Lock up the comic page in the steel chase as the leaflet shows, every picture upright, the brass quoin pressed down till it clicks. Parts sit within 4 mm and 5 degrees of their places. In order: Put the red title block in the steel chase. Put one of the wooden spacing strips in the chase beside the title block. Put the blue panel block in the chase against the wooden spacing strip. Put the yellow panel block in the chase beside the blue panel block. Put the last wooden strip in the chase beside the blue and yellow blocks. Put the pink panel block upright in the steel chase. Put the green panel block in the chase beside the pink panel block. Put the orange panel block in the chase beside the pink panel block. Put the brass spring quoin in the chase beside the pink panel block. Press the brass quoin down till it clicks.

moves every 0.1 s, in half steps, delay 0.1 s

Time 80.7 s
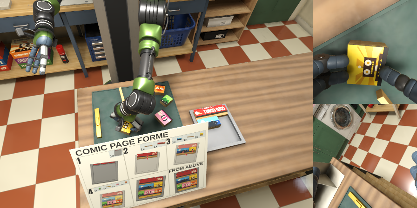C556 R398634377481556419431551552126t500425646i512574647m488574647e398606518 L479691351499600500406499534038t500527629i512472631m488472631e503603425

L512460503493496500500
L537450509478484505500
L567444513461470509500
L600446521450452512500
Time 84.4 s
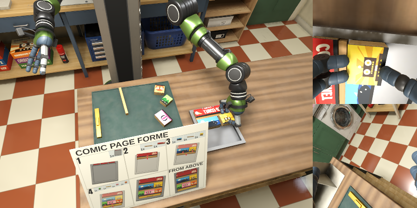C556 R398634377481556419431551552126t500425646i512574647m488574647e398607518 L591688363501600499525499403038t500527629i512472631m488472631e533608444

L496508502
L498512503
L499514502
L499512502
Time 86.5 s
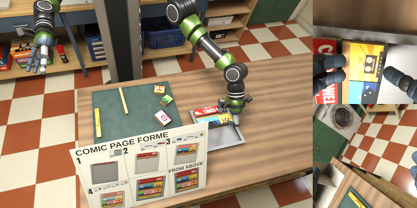C556 R398634377481556419431551552126t500425646i512574647m488574647e398607518 L590690364501600499526499403047t500532629i512468631m488468631e532609445

L499472502
L499482502
hold
hold
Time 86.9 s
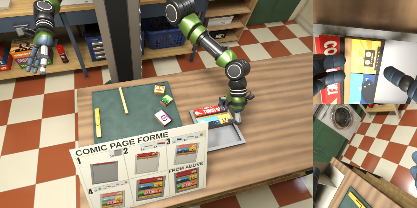C556 R398634377481556419431551552126t500425646i512574647m488574647e398607518 L590685364501600499526499403048t500533629i512468631m488468631e531609446

hold
L478492505493504496500t500492500i500508499m500508499
L456484510486510489500t500488500i500512499m500512499
L420472519475518480500t500488501i500512500m500512500
L394462524468526476500t500489500i500512500m500512500
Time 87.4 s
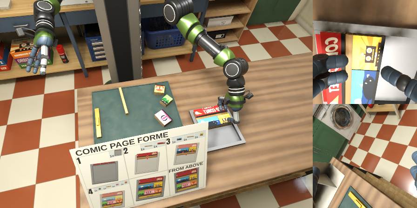C556 R398634377481556419431551552126t500425646i512574647m488574647e398607518 L588684365503600496523495403036t500527629i512473631m488473631e528611449

L367458529463532472500t500498499i500501500m500501500
L355460533463538472500t500495497i500504498m500504498
L348470533466542475500t500499500i500501500m500501500
L348478533473546479500t500495499i500504499m500504499
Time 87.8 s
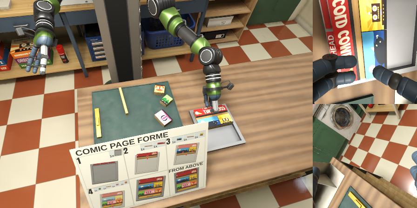C556 R398634378481556419431551552126t500425646i512574647m488574647e398606518 L568678368516595474503473404020t500518629i512481630m488481630e510617470

L347484530488550485500t500493497i500506498m500506498
L348490529504552493500t500499501i500502501m500502501
L348494526521556496500t500499500i500501500m500501500
L348498526530558497500t500503503i500499502m500499502
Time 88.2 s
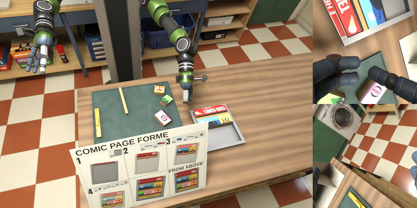C556 R398634378481556419431551552126t500425646i512574647m488574647e398607518 L545674373517590461477465409010t500513627i512486629m488486629e501615488

L348500526529560495500
L347502528523562493500
L346502529511562490500
L345504531502564489500
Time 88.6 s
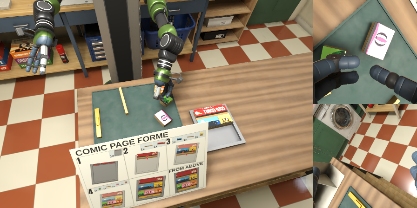C556 R398634377481556419431551552126t500425646i512574647m488574647e398607518 L515674378508596472442481420013t500515630i512485631m488485631e504615492

L345508531507564488500
L347512528522562488500
L355518521539556482500
L373524516550548479500
